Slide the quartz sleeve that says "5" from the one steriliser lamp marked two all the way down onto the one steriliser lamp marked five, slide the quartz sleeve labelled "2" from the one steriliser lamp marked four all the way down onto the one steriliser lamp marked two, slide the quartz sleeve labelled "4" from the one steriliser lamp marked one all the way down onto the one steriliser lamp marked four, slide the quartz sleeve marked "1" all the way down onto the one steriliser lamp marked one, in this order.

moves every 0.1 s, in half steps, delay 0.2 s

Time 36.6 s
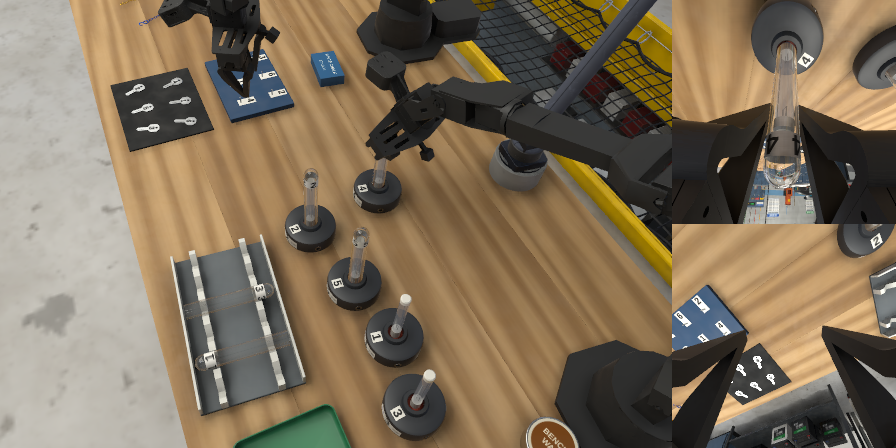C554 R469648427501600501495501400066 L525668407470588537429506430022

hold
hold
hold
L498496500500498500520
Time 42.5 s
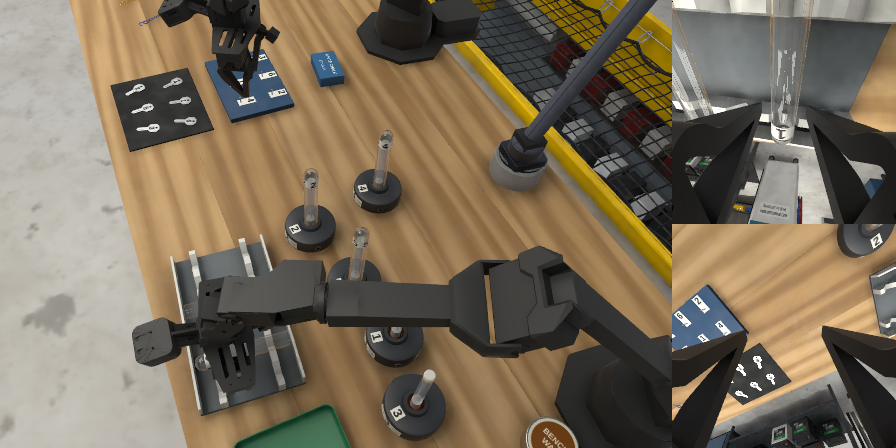C554 R469648427501600501495501400066 L466689323482598512536518408035

L492484498501500506500
L490474498
L490470498500500508489
hold
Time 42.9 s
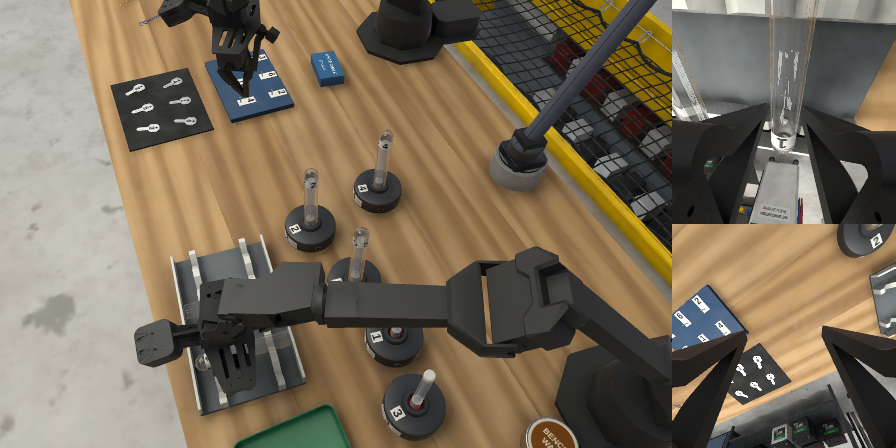C554 R469648427501600501495501400066 L466691323482598512536518408029

hold
L492470498501500506492
hold
hold
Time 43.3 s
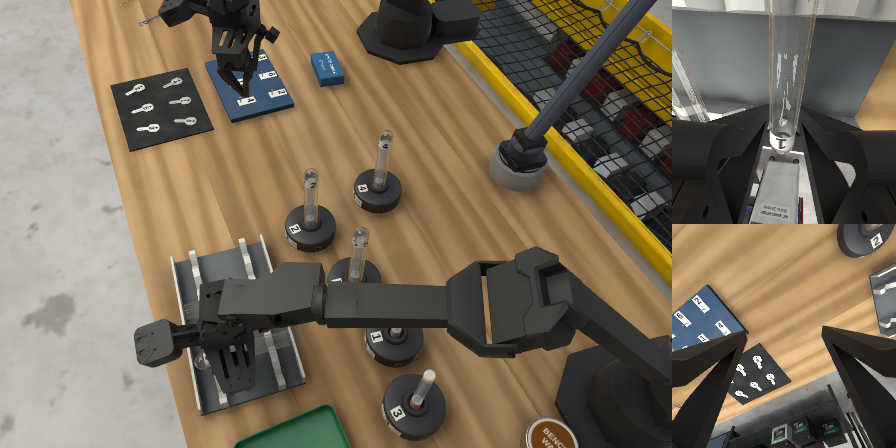C554 R469648427501600501495501400066 L466691323482598512535518408022

L492470498501500506504
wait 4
L490452500500500508500
L487434502500500510500
L487418502
L489406504
L507398505495498507500
L529388510487494502500
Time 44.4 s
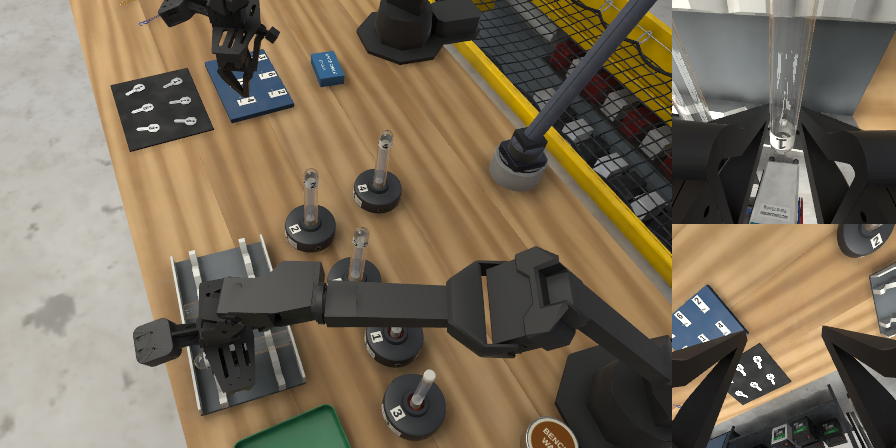C554 R469648427501600501495501400066 L466689323483598512535518408022

L556374515474488495500
L582368520463484491500
L602360520449478488500
L611352516441476490500
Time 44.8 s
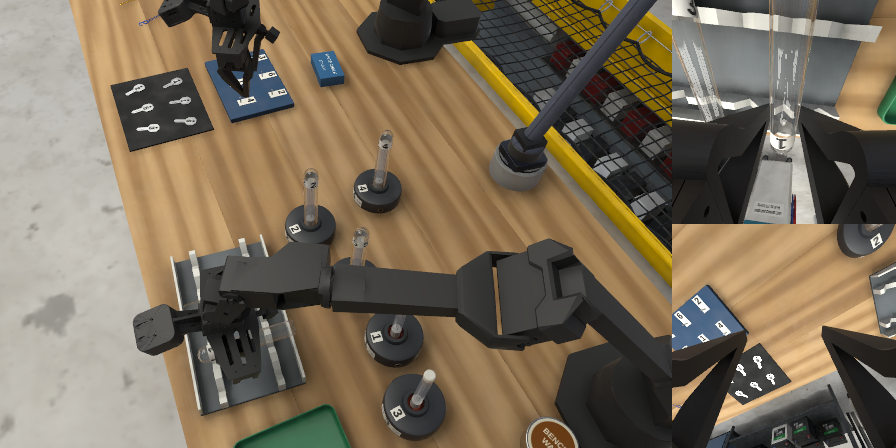C554 R469648427501600501495501400066 L468682323485599508538513409022

L615348506433472497500
L613348496427472506500
L611348485423474518500
L606348480423476530500
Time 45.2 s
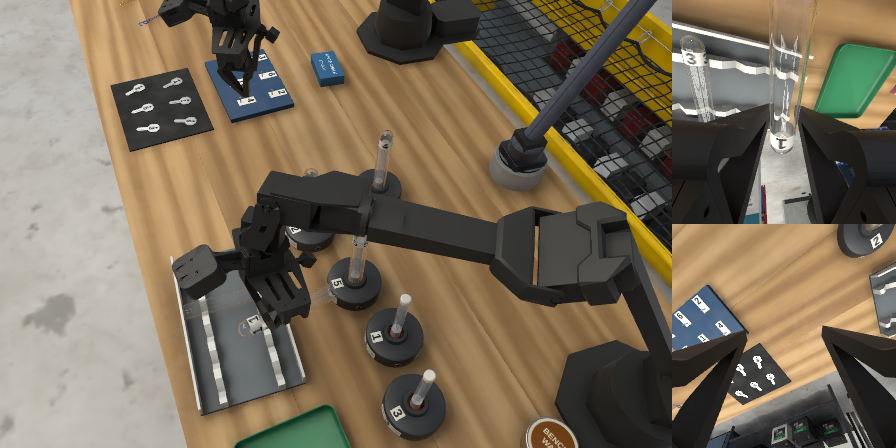C554 R469648427501600501495501400066 L486664326497597475551480416022

L598358478423482542500
L592370479425486553500
L585388484429494562500
L577404491434502569500
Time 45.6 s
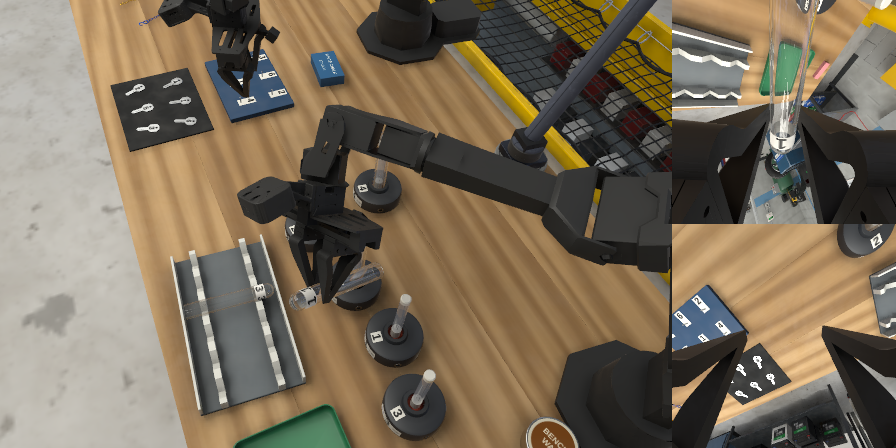C554 R469648427501600501495501400066 L503646324494577437565455439022

L570418497441510574500
L564432504446516577500
L563444512454522581500
L562456518460528582500
